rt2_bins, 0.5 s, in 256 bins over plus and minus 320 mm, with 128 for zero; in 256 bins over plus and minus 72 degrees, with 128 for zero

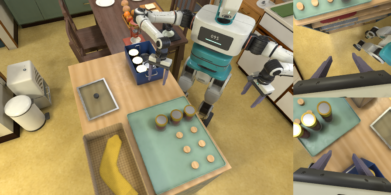R 478 -191 154, 22 3 -98, 16 -99 0, 86. L 322 330 179, 0 0 -100, -64 -77 0, 84. Base. Camera 1158 180 1068, -48 -32 -82, -55 83 0

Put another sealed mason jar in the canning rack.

0 155 179 124 128 124 130 83 128 128 128 128 128 128 88 128 128 128
